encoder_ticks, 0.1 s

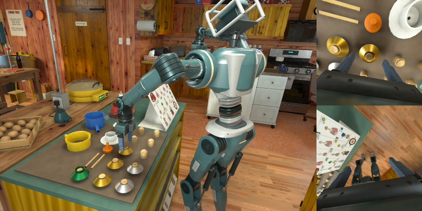R joints 120 37 -93 106 -63 98 -111, 396 -131 376, 0 0 -100, 0 -100 0, 110. L joints 70 124 -109 114 -94 53 30, 134 559 65, 0 0 -100, 64 -77 0, 81. Torso joints 482. Base. Camera -599 882 566, 77 -53 -36, -56 -83 3
3409,2474,989,3250,1329,3162,791,110,2841,3453,811,3344,977,2648,2385,81,482,0,0,2048

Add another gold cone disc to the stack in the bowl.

3409,2474,989,3250,1329,3162,791,110,2840,3446,801,3339,973,2638,2388,81,482,0,0,2048
